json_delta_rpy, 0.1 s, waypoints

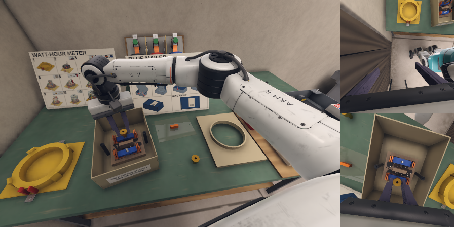R 514 43 77, 1 1 -100, -12 99 1, 28. L 139 507 412, 0 0 -100, 0 -100 0, 128. Base. Head -20 44. Camera 148 -28 486, 68 -25 -69, -34 -94 0

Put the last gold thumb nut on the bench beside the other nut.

{"right": {"position": {"x": -0.3, "y": -0.9, "z": 2.0}, "rotation": {"roll": -0.5, "pitch": 0.2, "yaw": 40.9}, "grip": 0.00}, "left": {"position": {"x": 0.4, "y": -0.7, "z": -0.1}}, "base": {"forward": 0.0, "left": 0.0, "turn_left": -0.1}, "head": {"pan": 0.3, "tilt": -0.1}}
